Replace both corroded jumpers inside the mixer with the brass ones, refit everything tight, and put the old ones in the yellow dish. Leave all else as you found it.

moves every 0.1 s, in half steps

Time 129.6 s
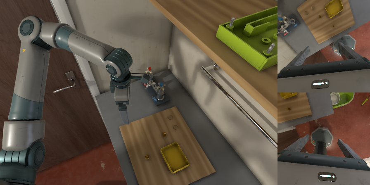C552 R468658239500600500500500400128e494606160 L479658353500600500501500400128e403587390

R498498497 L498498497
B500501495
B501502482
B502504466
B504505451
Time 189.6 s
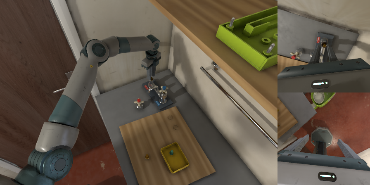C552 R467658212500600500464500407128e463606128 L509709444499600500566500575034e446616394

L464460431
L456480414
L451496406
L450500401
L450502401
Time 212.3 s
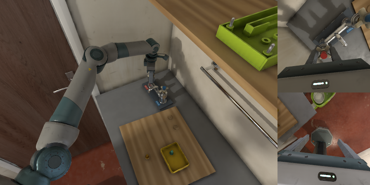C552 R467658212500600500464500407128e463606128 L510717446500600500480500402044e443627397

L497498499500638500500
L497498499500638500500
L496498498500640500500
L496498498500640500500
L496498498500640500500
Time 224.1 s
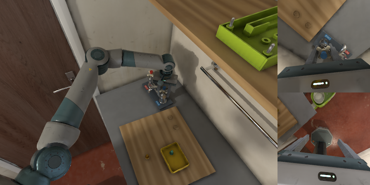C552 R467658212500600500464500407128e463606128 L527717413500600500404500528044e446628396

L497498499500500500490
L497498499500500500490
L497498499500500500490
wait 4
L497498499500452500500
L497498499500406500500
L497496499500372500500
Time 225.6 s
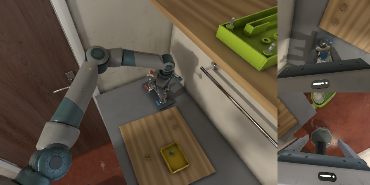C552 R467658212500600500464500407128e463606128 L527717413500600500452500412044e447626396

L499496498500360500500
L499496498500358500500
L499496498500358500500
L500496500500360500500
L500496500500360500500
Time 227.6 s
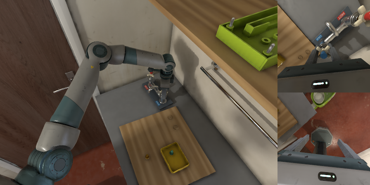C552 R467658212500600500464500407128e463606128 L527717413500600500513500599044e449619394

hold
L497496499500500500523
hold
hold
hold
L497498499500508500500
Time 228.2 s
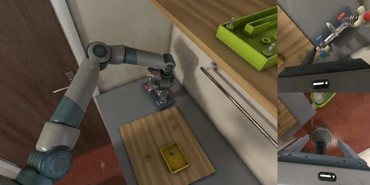C552 R467658212500600500464500407128e463606128 L527716413500600500513500599067e449619394

L497498499500546500500
L497498499499588498500
L496498498499620498500
L496498498502634499500
L498498497502638499500
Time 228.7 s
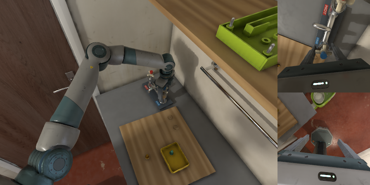C552 R467658212500600500464500407128e463606128 L527717413500600500567500574067e448620394

L499498498502640499500
L499498498500640500500
L497496499500640500500
L497496499500640500500
L497496499500638500500
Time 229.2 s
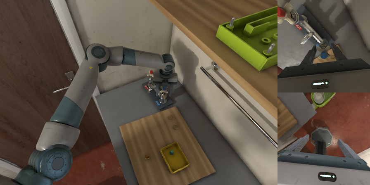C552 R467658212500600500464500407128e463606128 L527717413501600500598499479067e447622395

L497498499500638500500
L497498499502638499500
L497498499502640499500
L496496498502640499500
L496496498503640501500
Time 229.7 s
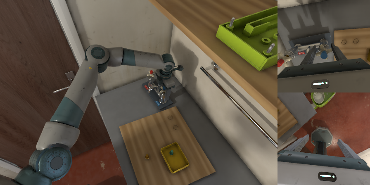C552 R467658212500600500464500407128e463606128 L527717413501600500533499405067e447624396

L497496499503640501500
L497498499500638500500
L499498498500638500500
L499498498500638500500
L497498499502640499500
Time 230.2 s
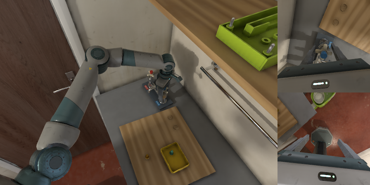C552 R467658212500600500464500407128e463606128 L527717413500600500436500423067e447626396

L497496499502640499500
L496496498502636499500
L496496498500612500500
L496498498500582500500
L499498498500546500500
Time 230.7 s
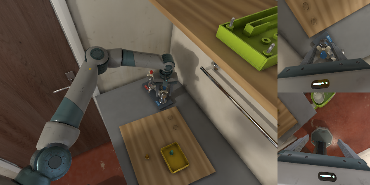C552 R467658212500600500464500407128e463606128 L527717413500600500400500503067e446627396

L499498498500522500500
hold
L497496499500502500460
L497496499500500500460
L497496499500498500460
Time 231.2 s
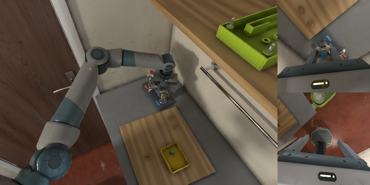C552 R467658212500600500464500407128e463606128 L527717413500600500401500513044e446627396

L497498499502498499490
L497498499502492499490
L497496499500454500490
L497496499500410500500
L497496499500378500500
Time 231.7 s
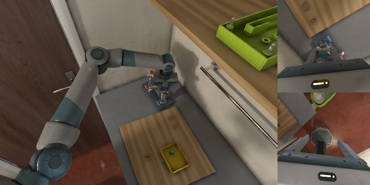C552 R467658212500600500464500407128e463606128 L527717413500600500401500490044e446626396

L497496499500366500500
L497496499500362500500
L497496499500360500500e504504500
L497496499500360500500
L497496499500360500500
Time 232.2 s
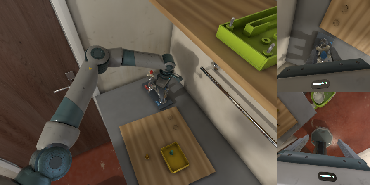C552 R467658212500600500464500407128e463606128 L527716413500600500456500410044e446626396

L497496499500362500500
L497496499500362500500
L497496499500360500500
L497496499500360500500
L497496499500360500500
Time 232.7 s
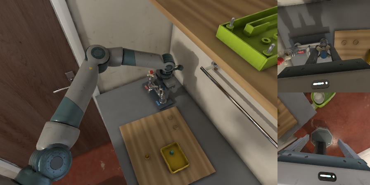C552 R467658212500600500464500407128e463606128 L527716413500600500555500416044e447624396

L496496498500360500500
L496496498500360500500
L498496497500360500500
L498496497500360500500
L499496498500362500500
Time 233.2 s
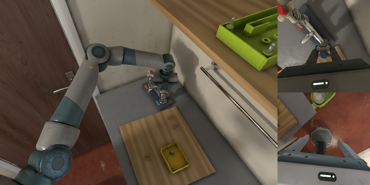C552 R467658212500600500464500407128e463606128 L527716413500600500600500504044e448622395

L499496498500362500500
L499496498500362500500
L499496498500360500500
L499496498500364500500
L499496498500388500500
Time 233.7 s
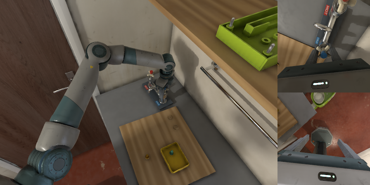C552 R467658212500600500464500407128e463606128 L527716413500600500548500588044e449619394

L499496498500418500500
L499496498500452500500
hold
hold
hold
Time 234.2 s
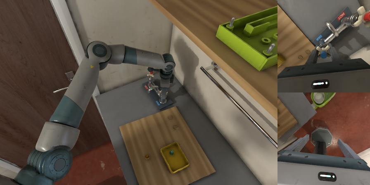C552 R467658212500600500464500407128e463606128 L527716413500600500512500599044e449618394

hold
L499496498500500500523
hold
hold
hold
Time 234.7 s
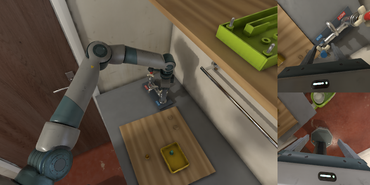C552 R467658212500600500464500407128e463606128 L528716413500600500512500599067e450618394

L496498500500508500500
L497498499499546498500
L497498499499590498500
L497498499502622499500
L496498498502634499500
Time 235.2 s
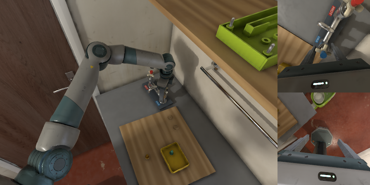C552 R467658212500600500464500407128e463606128 L527716413500600500551500586067e449619394

L498496497500638500500
L496496498500640500500
L497498499500640500500
L497498499500640500500
L497498499500640500500
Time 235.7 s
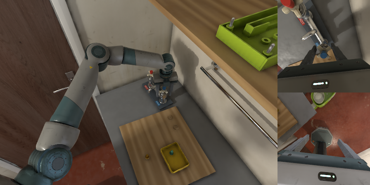C552 R467658212500600500464500407128e463606128 L527716413500600500600500500067e448622395

L497496499502638499500
L497496499502638499500
L497496499502638499500
L497498499500640500500
L497498499500640500500
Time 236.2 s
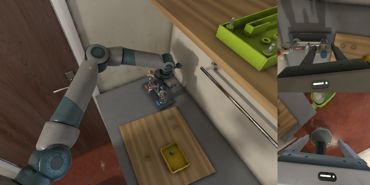C552 R467658212500600500464500407128e463606128 L527716413501600500551499414067e447623395

L497498499503640501500
L497496499502638499500
L498496497502638499500
L498496497500638500500
L499498498500640500500
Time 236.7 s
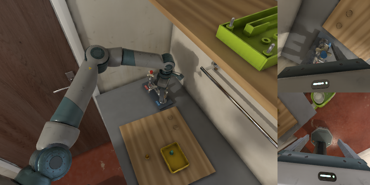C552 R467658212500600500464500407128e463606128 L527716413500600500453500412067e446625396

L497498499500640500500
L497498499502640499500
L497498499502634499500
L497496499502612499500
L496496498500582500500
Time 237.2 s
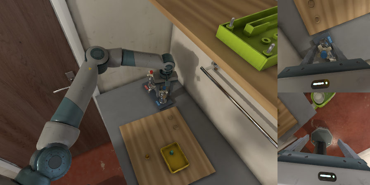C552 R467658212500600500464500407128e463606128 L527716413500600500400500491067e446626396

L496498498500548500500
L499498498
hold
L497496499500500500460
L497496499500500500460
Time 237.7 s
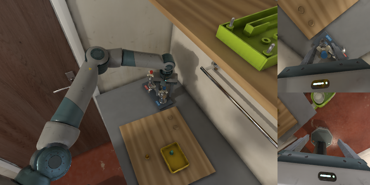C552 R467658212500600500464500407128e463606128 L527716413500600500401500512065e446627396

L497496499500500500460
L497498499500500500490
L497498499500492500490
L497498499500454500490
L497496499500410500500e504506500
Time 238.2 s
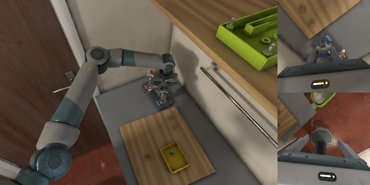C552 R467658212500600500464500407128e463606128 L527716413500600500400500505044e446626396

L499496498500378500500
L499496498500366500500
L497496499500362500500
L497496499500360500500
L497496499500360500500
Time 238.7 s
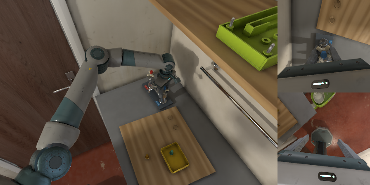C552 R467658212500600500464500407128e463606128 L527716413500600500438500421044e446626396

L497496499500360500500
L497496499500360500500
L497496499500360500500
L497496499500362500500
L497496499500362500500
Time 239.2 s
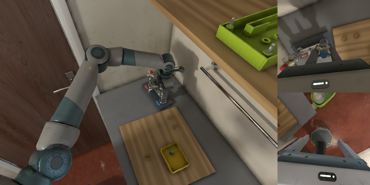C552 R467658212500600500464500407128e463606128 L527716413500600500536500407044e447624395

L497496499500360500500
L499496498500360500500
L499496498500360500500e506502499
L499496498500360500500
L499496498500360500500
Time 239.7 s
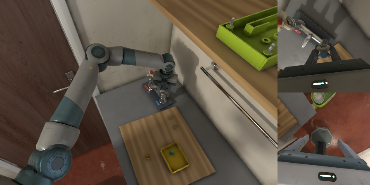C552 R467658212500600500464500407128e463606128 L527716413500600500599500483044e448622395

L499496498500360500500
L499496498499362498500
L499496498499362498500
L499496498499360498500
L499496498499364498500
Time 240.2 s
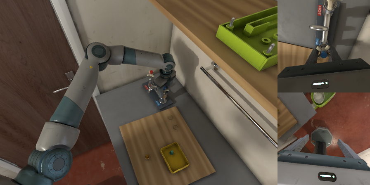C552 R467658212500600500464500407128e463606128 L527716413500600500565500576044e449620394

L499496498499388498500
L499496498499418498500
L499496498499452498500
hold
hold
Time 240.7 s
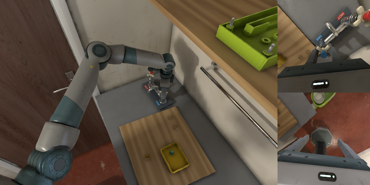C552 R467658212500600500464500407128e463606128 L527716413500600500513500599044e449618394

hold
hold
L499496498500500500523
hold
hold
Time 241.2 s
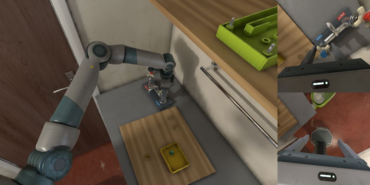C552 R467658212500600500464500407128e463606128 L528716413500600500512500599067e449618394

hold
L497498499499508498500
L497498499499546498500
L497498499500590500500
L496498498502622499500
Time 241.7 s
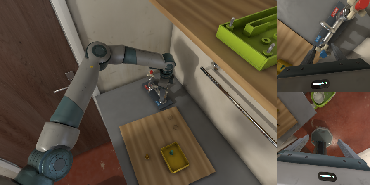C552 R467658212500600500464500407128e463606128 L527716413500600500543500590067e449619394

L496498498502636499500
L497496499500638500500
L497496499500640500500
L497498499500640500500
L496498498500640500500
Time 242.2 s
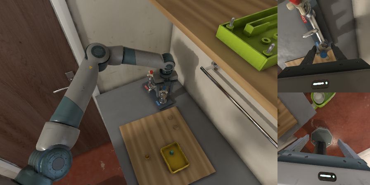C552 R467658212500600500464500407128e463606128 L527716413500600500599500510067e448621395

L496498498500638500500
L497498499502638499500
L497498499502638499500
L499496498502640499500
L497496499501640502500
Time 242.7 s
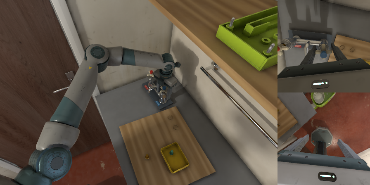C552 R467658212500600500464500407128e463606128 L527716413501600500560499420067e447623395

L497496499501640502500
L497498499500638500500
L497498499500638500500
L496498498502638499500
L496496498502640499500
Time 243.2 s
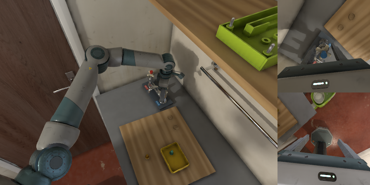C552 R467658212500600500464500407128e463606128 L527716413500600500462500407067e447625396

L497496499502640499500
L497496499500640500500
L497498499500640500500
L499498498500634500500
L499498498502612499500
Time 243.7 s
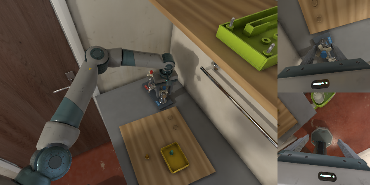C552 R467658212500600500464500407128e463606128 L527716413500600500401500484067e446626396

L499498498502582499500
L497496499500548500500
L497496499
hold
L499498498500500500460
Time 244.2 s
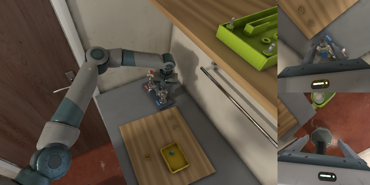C552 R467658212500600500464500407128e463606128 L527716413500600500401500513067e446627396

L496498498500500500460
L496498498502500499460
L497496499502500499490
L499496498499492498490
L499496498499454498490
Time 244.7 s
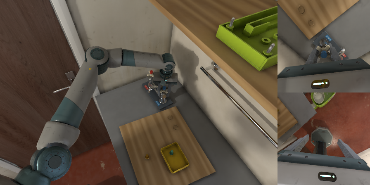C552 R467658212500600500464500407128e463606128 L527716413500600500400500510044e446627396

L499496498500410500500
L499496498500378500500e502504499
L499496498500366500500
L499496498500362500500
L499496498500360500500
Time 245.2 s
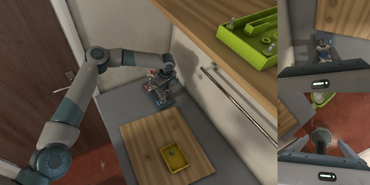C552 R467658212500600500464500407128e463606128 L527716413500600500430500428044e446626396

L497496499500360500500
L497496499500360500500
L497496499500360500500
L497496499500360500500
L499496498500360500500
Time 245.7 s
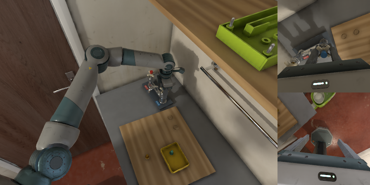C552 R467658212500600500464500407128e463606128 L527716413500600500527500404044e447624396

L499496498500362500500
L499496498500362500500
L499496498500360500500
L499496498500360500500
L497496499500360500500
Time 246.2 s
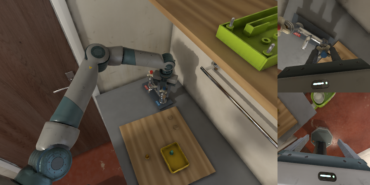C552 R467658212500600500464500407128e463606128 L527716413500600500596500473044e447622395

L497496499500360500500
L499496498500360500500
L499496498500360500500
L499496498500362500500
L499496498499362498500
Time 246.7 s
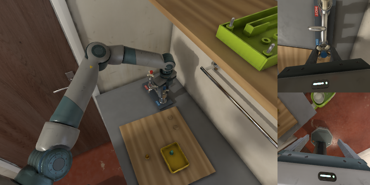C552 R467658212500600500464500407128e463606128 L527716413500600500572500569044e448620394

L499496498499366498500e506500499
L499496498499388498500
L499496498499416498500
L499492498499452498500
L497488499500478500500
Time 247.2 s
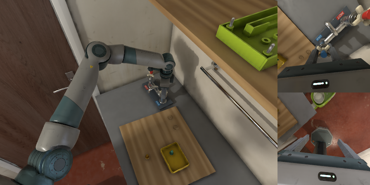C552 R467658212500600500464500407128e463606128 L527715413500600500514500599044e449619394

hold
L497490499
hold
hold
hold
L496478498
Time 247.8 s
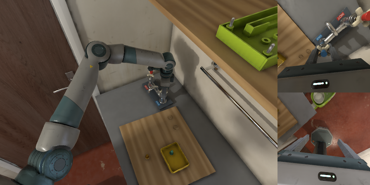C552 R467658212500600500464500407128e463606128 L527714413500600500513500599044e449618394

L493460497
L482438494500508500500
L466428491500518500500
L437440485500526500500
L411460478500530500500
